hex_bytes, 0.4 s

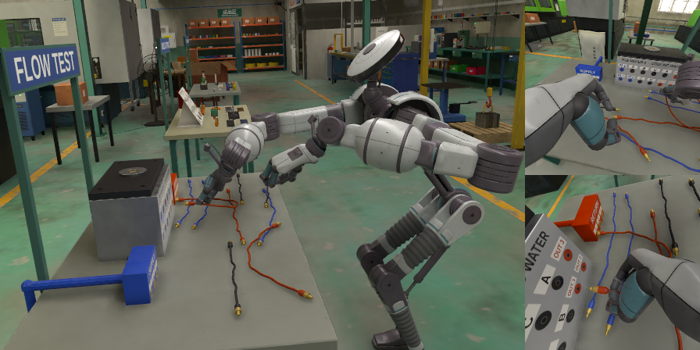R -268 604 1710, -61 71 -34, -1 42 91, 0, tips 25 46 134, 28 65 136, 9 56 79. L 24 464 1482, -27 83 49, 87 -1 50, 10, tips 24 -37 133, 26 -79 136, 8 -55 92. Base. Camera 667, -1 28 96, 100 5 0

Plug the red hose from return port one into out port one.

8648388F480C803819FFF800800800800800800800800800800800800800800800EA4800800800800800800800800800800800800
